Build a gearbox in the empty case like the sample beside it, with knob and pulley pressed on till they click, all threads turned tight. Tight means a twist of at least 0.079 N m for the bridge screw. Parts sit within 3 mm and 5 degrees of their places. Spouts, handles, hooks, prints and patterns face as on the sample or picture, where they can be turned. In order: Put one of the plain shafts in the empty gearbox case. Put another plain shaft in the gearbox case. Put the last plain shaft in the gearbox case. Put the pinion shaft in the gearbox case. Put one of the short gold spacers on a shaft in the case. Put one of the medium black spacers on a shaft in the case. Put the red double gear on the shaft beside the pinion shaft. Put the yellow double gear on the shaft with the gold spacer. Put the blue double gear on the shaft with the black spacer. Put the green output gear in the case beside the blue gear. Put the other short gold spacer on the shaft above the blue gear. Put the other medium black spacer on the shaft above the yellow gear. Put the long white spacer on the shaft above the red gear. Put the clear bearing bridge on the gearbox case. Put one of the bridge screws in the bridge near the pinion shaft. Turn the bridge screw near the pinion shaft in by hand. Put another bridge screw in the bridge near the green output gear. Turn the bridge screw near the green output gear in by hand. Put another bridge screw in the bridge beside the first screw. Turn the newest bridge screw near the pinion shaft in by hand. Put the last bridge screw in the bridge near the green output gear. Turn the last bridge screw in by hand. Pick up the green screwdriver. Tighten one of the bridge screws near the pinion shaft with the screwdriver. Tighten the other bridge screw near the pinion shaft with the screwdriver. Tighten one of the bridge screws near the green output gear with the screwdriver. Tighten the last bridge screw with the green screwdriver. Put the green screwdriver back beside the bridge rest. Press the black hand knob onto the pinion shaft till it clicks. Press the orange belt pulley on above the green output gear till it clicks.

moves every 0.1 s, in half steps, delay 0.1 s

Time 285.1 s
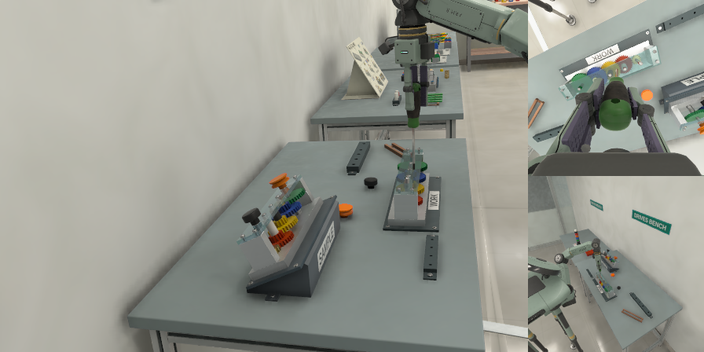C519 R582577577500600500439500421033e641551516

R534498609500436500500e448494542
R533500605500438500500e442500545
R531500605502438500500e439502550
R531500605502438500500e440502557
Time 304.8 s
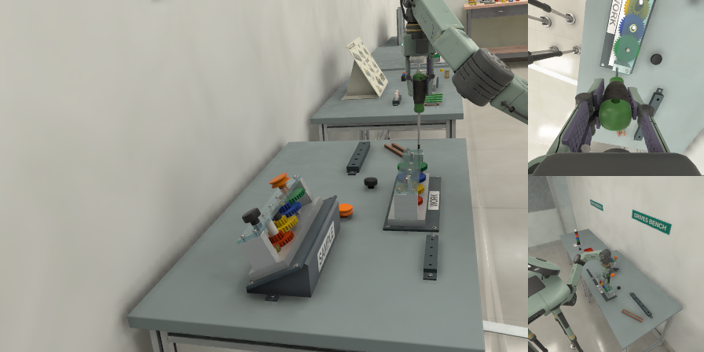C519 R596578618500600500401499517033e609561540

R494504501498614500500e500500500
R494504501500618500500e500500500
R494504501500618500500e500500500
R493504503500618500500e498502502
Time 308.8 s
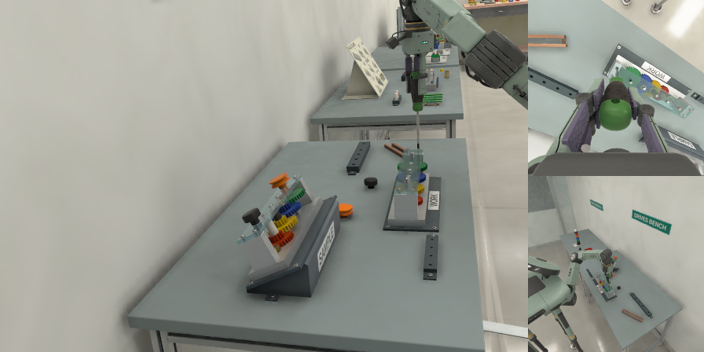C519 R596578621500600500529500404033e615552540

R498506500500460500500
R500510500500484500500
R500508500
hold
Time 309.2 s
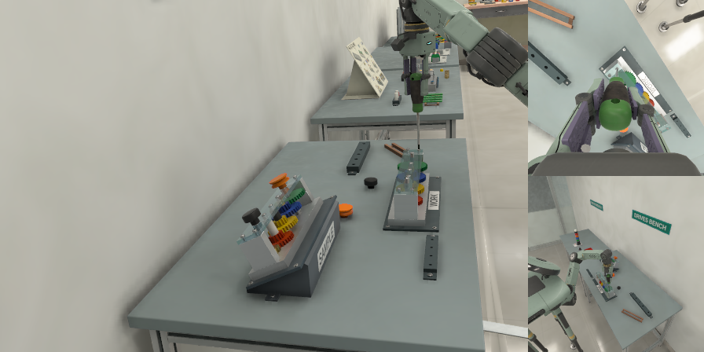C519 R596579621500600500553500415033e616551539

hold
R500506500500530500500
R502506500500562500500
R502504498500588500500e456552511
R503506496500604498500e458554511
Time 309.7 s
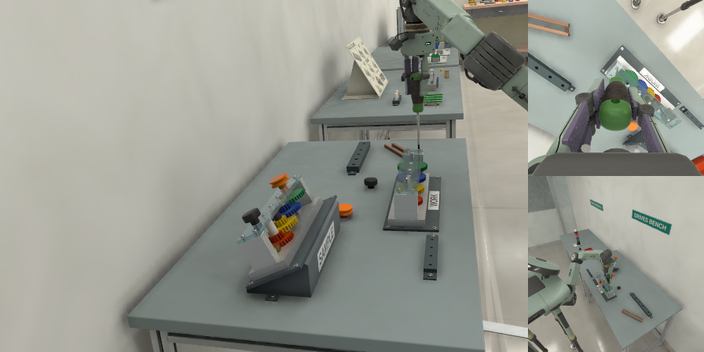C519 R596579621499600500534500406033e614554540

R501506496500612498500e477532504
R501506494500618498500e494512497
R501506494500618500500e501506492
R501506494500616500500e501504494
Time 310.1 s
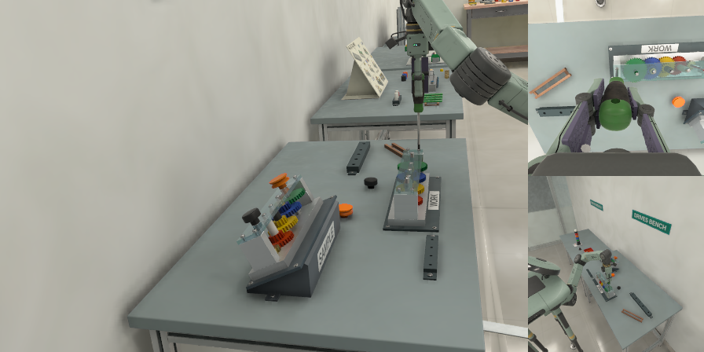C519 R597579620500600500455500411033e608560541

R497506495500616498500e501504494
R497506495498616498500e501502496
R497506495498616500500e501502496
R497506495500616500500e501502496
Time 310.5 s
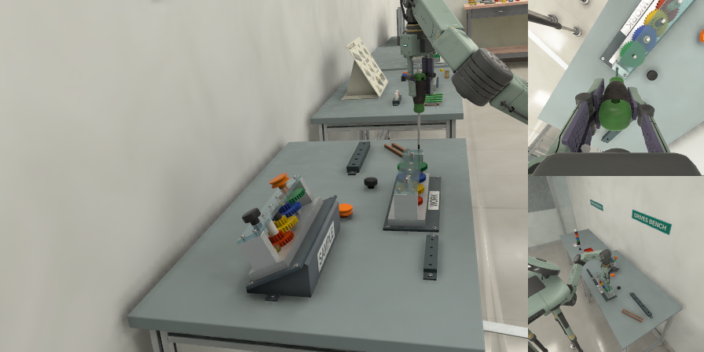C519 R597579619500600500403500475033e609561540

R494506497500616500500e500502498
R494506499498618500500e500502500
R494506501498616500500e500500502
R494506501498616500500e500500500
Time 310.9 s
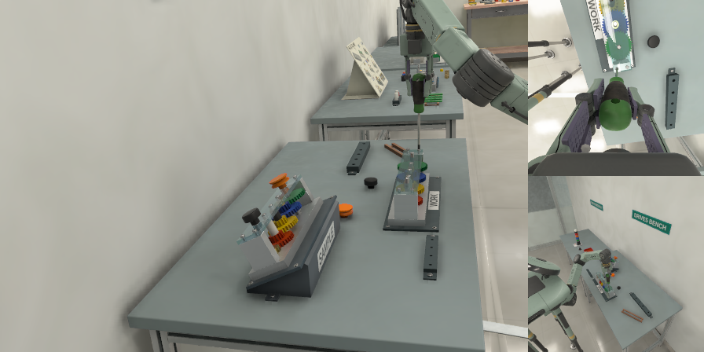C519 R596579618500600500417499556033e609561540

R494506501500618500500e498502502
R493506503500618500500e498502502
R495506503498616500500e497502504
R495506505498618500500e497502504
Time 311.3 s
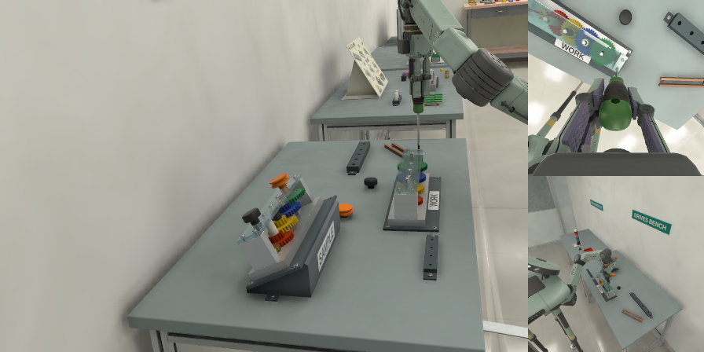C519 R595579618500600500488500599033e609561540

R497506506500616500500e497502504
R497506506500614500500e496504501
R499506504500598500500e496504501
R499504504500576500500e498502500
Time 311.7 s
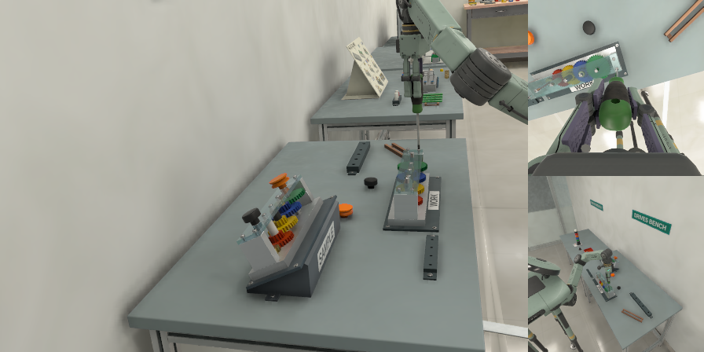C519 R594579619500600500567500574033e608561541

R500504502500544500500
R500504500500518500500
hold
hold
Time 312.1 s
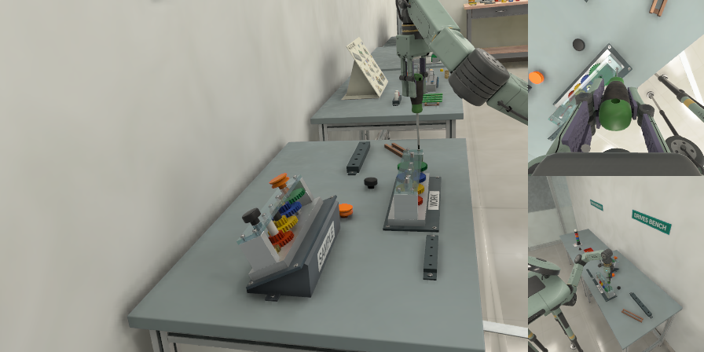C519 R594579620500600500589500546033e608561542

R498498500e506492499
R498494500500496500500e511486498
R500492500500474502500e517478495
R500496498500448502500e526470488
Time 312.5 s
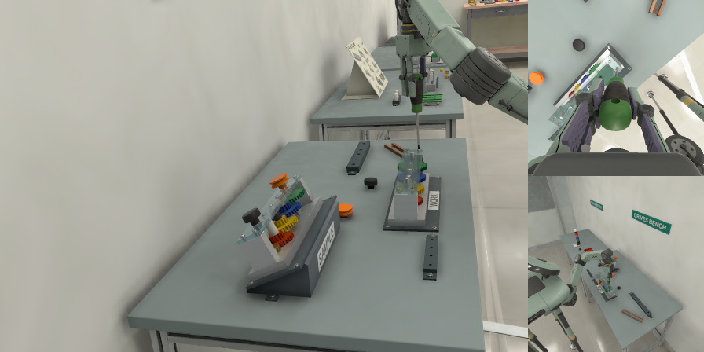C519 R594578620501600500588500547033e609560542

R501498496500422500500
R499500494502404500500e533468485
R501500494502396500500e522480490
R503500496500396500500e507496495
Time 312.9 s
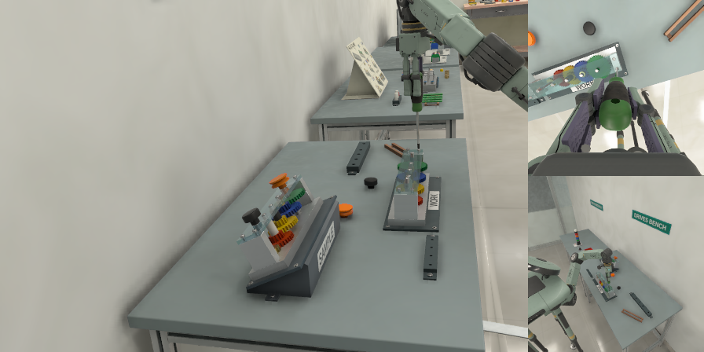C519 R594578619500600500552500586033e615553539

R503498496500396500500e500502498
R503498496500398500500e498506498
R503500496500412500500e505498497
R504502499500434500500e496504497
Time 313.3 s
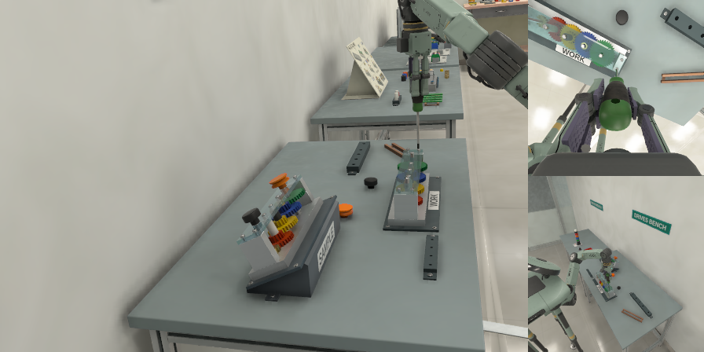C519 R595578618500600500477500597033e616552538

R502506500500460500500
R500512500
hold
hold
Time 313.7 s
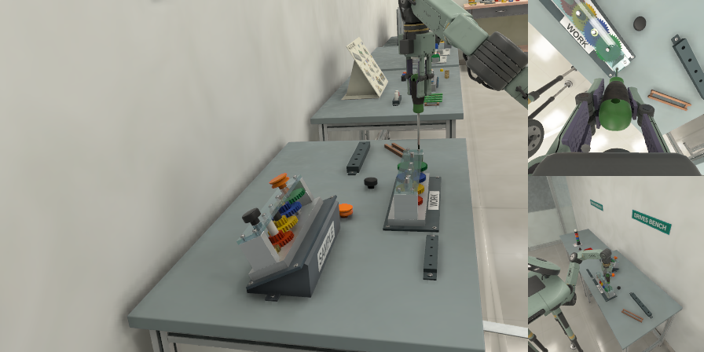C519 R595579618500600500447500585033e616553538

hold
R498506500500528500500
R498506502500558500500
R495506503498584500500
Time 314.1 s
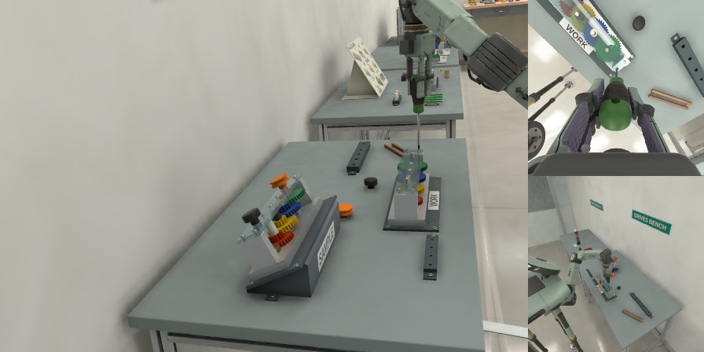C519 R595579618500600500453499588033e615554538

R495506503498600500500e467538515
R495506503500610500500e485520508
R495506503500608500500e495506503
R497506504500590500500e497502504
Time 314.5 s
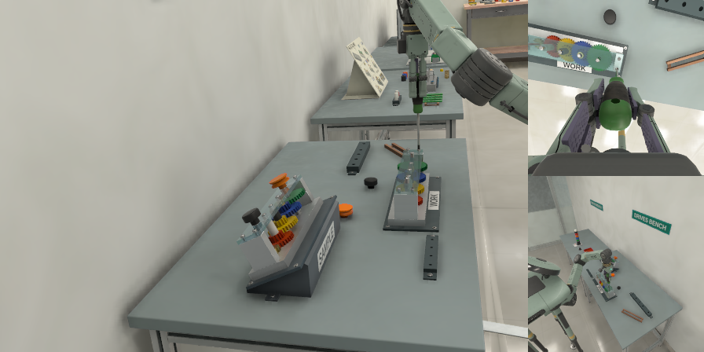C519 R594579619500600500522500598033e609561540

R497506504500572500500e498502502
R500506502500542500500
hold
hold
